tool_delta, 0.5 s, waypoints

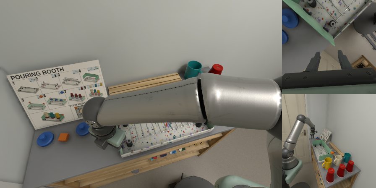R -114 515 166, -2 100 -4, 90 0 -44, 47. Base. Camera 682, -1 78 62, 100 1 0

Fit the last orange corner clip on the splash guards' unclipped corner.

R479363549512470563500
